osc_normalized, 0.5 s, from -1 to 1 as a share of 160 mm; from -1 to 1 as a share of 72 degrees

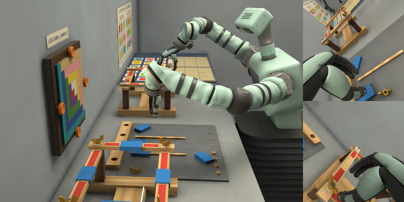R 553 -1 224, 0 0 -100, 100 3 0, 44, tips 13 11 105, 18 67 105, 3 67 105. L 593 369 153, 0 0 -100, -20 98 0, 28, tips 13 -19 104, 18 -59 105, 4 -59 105. Base. Camera 524 1569 625, 6 -94 -33, -100 -7 0

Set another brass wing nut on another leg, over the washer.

[0.000, 0.000, 0.000, 0.000, 0.000, 0.000, -0.09, 0.000, 0.000, 0.000, 0.000, 0.000, 0.000, 0.000, 0.000, 0.000, -0.001, -0.004, -0.482, 0.000, 0.000, 0.000, 0.32, 0.000, 0.000, 0.000, 0.000, 0.000, 0.000, 0.000, 0.000, 0.000, 0.000, 0.000, 0.000]
